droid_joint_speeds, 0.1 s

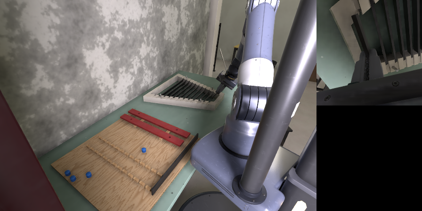R joints 53 49 91 41 36 -14, 427 -339 88, 42 8 -90, 86 29 43, 5. Torso joints 529. Base. Camera -171 535 615, 70 -49 -53, -59 -81 -3

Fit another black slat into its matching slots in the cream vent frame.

[-0.03, 0.10, -0.04, 0.06, -0.05, -0.04, 1.00, 0.000, 0.000, 0.000, 0.00]
